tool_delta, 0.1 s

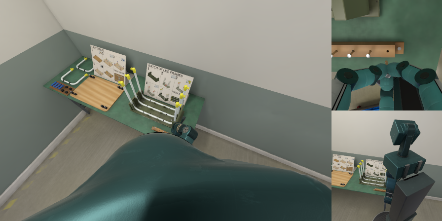R 79 800 244, -4 100 1, 57 3 -82, 0, tips 0 -6 151, 7 4 152, -7 4 152. Base. Camera 899, 0 87 49, 100 0 0

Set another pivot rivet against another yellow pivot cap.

R498508472516488507500t500510494i485491490m516491489 B500500500
